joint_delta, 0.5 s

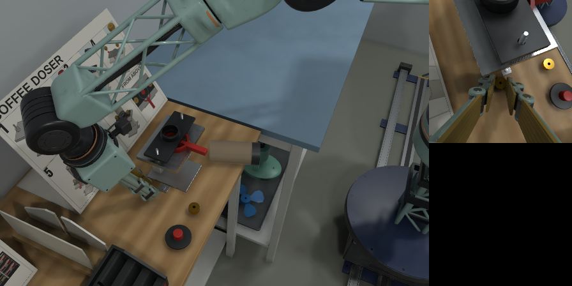R joints -43 72 50 -7 81 -15, 736 604 831, -20 -34 -92, -87 50 0, 24. Torso joints 158. Camera 368 1021 1629, 27 -58 -77, -91 -41 0

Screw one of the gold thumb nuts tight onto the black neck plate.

R499498488499513495490
